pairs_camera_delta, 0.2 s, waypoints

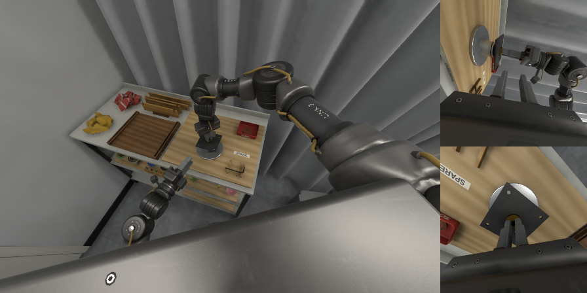R -58 -42 756, 0 56 83, -85 43 -29, 9. L -132 62 631, 48 -70 53, 4 -59 -81, 26. Head -13 56. Camera 714, 0 -56 -83

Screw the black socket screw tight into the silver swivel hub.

R: position x=+0 y=+1 z=+0 rotation rx=+0.0 ry=+4.6 rz=+6.8 grip=+15 | L: position x=+19 y=+0 z=+1 rotation rx=-5.0 ry=-2.8 rz=+8.7 grip=-13 | head pan=+0.1 tilt=+0.0
